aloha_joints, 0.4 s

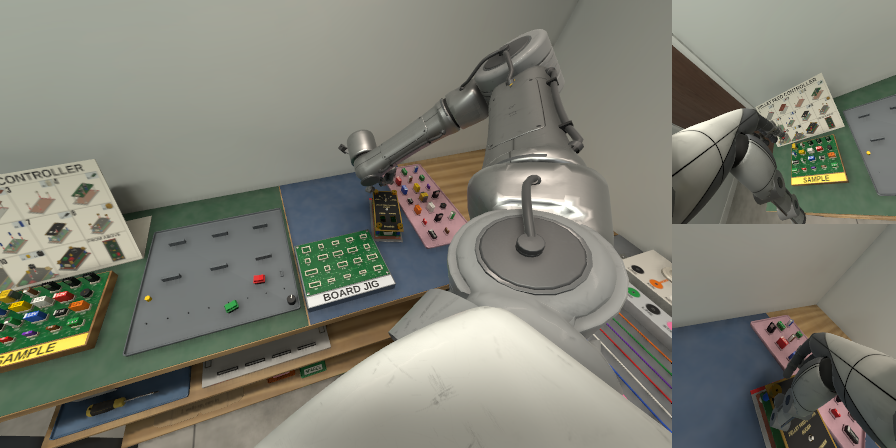R joints 77 82 -115 108 58 -73 146, 542 -587 77, 0 0 -100, -1 -100 0, 14, tips 16 29 122, 18 72 123, 7 47 80, -11 43 71. L joints 51 74 -16 127 73 -99 54, 579 344 417, 0 0 -100, -100 0 0, 104, tips 9 10 133, 25 -112 135, 6 -113 135, -11 -113 131. Torso joints 826. Base. Head -39 48. Camera 116 -51 642, 51 -42 -75, -63 -77 0
[0.896, 1.284, -0.282, 2.212, 1.272, -1.731, 0.943, 1.00, 0.009, 0.010, 0.133, 0.025, -0.112, 0.135, 0.006, -0.113, 0.135, -0.011, -0.113, 0.131, 1.344, 1.437, -2.012, 1.878, 1.013, -1.271, 2.541, 0.14, 0.016, 0.029, 0.122, 0.018, 0.072, 0.123, 0.007, 0.047, 0.080, -0.011, 0.043, 0.071, 0.826, 0.000, 0.000, 0.000, -0.686, 0.844]

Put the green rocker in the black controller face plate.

[0.896, 1.283, -0.283, 2.211, 1.272, -1.731, 0.943, 1.00, 0.009, 0.010, 0.133, 0.025, -0.112, 0.135, 0.006, -0.113, 0.135, -0.011, -0.113, 0.131, 1.389, 1.464, -2.016, 1.902, 1.039, -1.297, 2.514, 0.14, 0.016, 0.029, 0.122, 0.018, 0.072, 0.123, 0.007, 0.047, 0.080, -0.011, 0.043, 0.071, 0.826, 0.000, 0.000, 0.000, -0.684, 0.844]
